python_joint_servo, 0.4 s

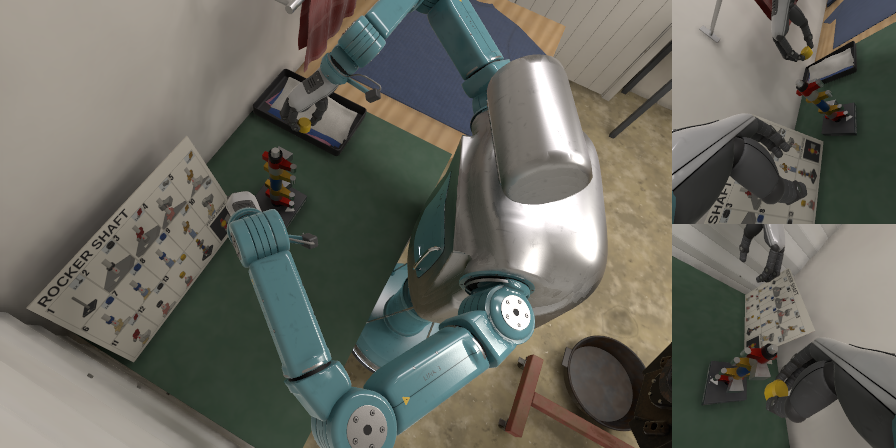R joints 124 45 -97 117 85 -66 42, 477 -124 282, 4 -6 -100, 84 55 0, 22, tips 15 27 124, 19 64 126, 3 62 125. L joints 110 48 -83 100 98 -67 -7, 525 163 288, 12 7 -99, -52 86 0, 49, tips 15 -14 125, 21 -79 126, 5 -79 125. Torso joints 307. Base. Camera 371 461 1012, -1 -44 -90, -97 -20 11
right.servo_j([2.160, 0.794, -1.697, 2.046, 1.477, -1.151, 0.729])
right.gripper.move(0.022)
right.move_thumb(0.015, 0.027, 0.124)
right.move_index(0.019, 0.064, 0.126)
right.move_middle(0.003, 0.062, 0.125)
left.servo_j([1.911, 0.845, -1.444, 1.752, 1.707, -1.165, -0.129])
left.gripper.move(0.049)
left.move_thumb(0.015, -0.014, 0.125)
left.move_index(0.021, -0.079, 0.126)
left.move_middle(0.005, -0.079, 0.125)
torso.move(0.307)
base.move(0.000, 0.000, 0.000)

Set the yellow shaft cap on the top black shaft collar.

right.servo_j([2.131, 0.627, -1.676, 1.842, 1.559, -1.092, 0.551])
right.gripper.move(0.007)
right.move_thumb(0.019, 0.058, 0.112)
right.move_index(0.020, 0.041, 0.117)
right.move_middle(0.004, 0.053, 0.121)
left.servo_j([1.911, 0.845, -1.444, 1.751, 1.707, -1.167, -0.129])
left.gripper.move(0.050)
left.move_thumb(0.015, -0.015, 0.125)
